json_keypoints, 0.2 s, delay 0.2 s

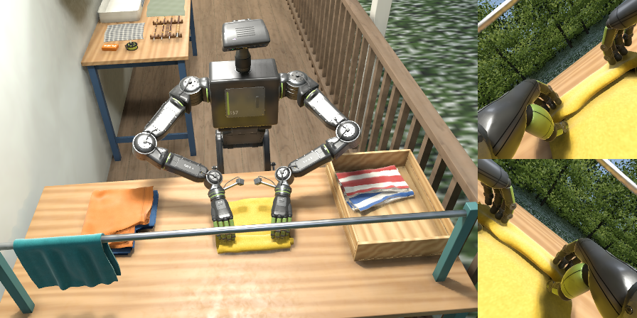R 554 -92 830, 46 12 -88, 87 15 47, 32, tips 15 23 124, 21 72 125, 4 69 125, -12 69 122, -27 72 110. L 557 76 829, 46 -13 -88, -87 15 -47, 33, tips 15 -24 124, 21 -72 125, 4 -70 125, -13 -70 122, -28 -71 110. Base. Camera 1586 -81 2119, -75 2 -66, 6 100 -3
{"right": {"points": [498.9, -106.7, 935.1, 531.5, -95.8, 817.2, 576.7, -87.9, 842.0], "thumb": [14.9, 23.4, 124.5], "index": [20.9, 71.7, 125.4], "middle": [4.2, 69.5, 125.2], "ring": [-12.3, 68.8, 121.5], "little": [-27.3, 71.5, 109.6]}, "left": {"points": [502.0, 91.6, 934.8, 534.0, 79.5, 816.9, 579.6, 71.6, 841.8], "thumb": [15.0, -23.8, 124.3], "index": [21.0, -72.3, 125.1], "middle": [4.2, -70.4, 125.1], "ring": [-12.6, -70.1, 121.8], "little": [-27.8, -70.9, 109.6]}, "base": [0.0, 0.0, 0.000]}

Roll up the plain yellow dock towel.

{"right": {"points": [517.1, -108.8, 948.4, 526.1, -97.0, 826.4, 575.4, -88.4, 842.2], "thumb": [15.2, 22.3, 124.4], "index": [20.9, 70.3, 125.3], "middle": [4.3, 70.2, 125.2], "ring": [-12.3, 70.8, 121.6], "little": [-26.9, 72.2, 109.3]}, "left": {"points": [519.6, 92.7, 947.1, 527.9, 80.8, 825.1, 577.2, 72.1, 840.6], "thumb": [15.1, -23.5, 124.7], "index": [21.3, -70.7, 125.3], "middle": [4.4, -70.2, 125.3], "ring": [-12.5, -71.1, 122.0], "little": [-27.3, -72.6, 109.3]}}
